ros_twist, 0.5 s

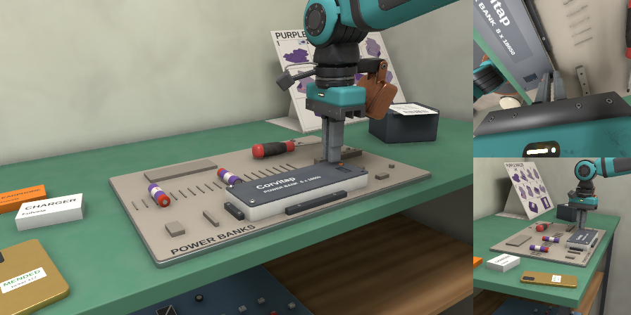R 468 -19 901, 0 1 -100, 98 -22 0, 7. Camera 25 431 1106, 82 -47 -32, -51 -86 -5

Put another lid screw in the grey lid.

twist: {linear: {x: 0.008, y: -0.009, z: 0.000}, angular: {x: 0.01, y: 0.00, z: -1.85}}
gripper: {position: 0.000}
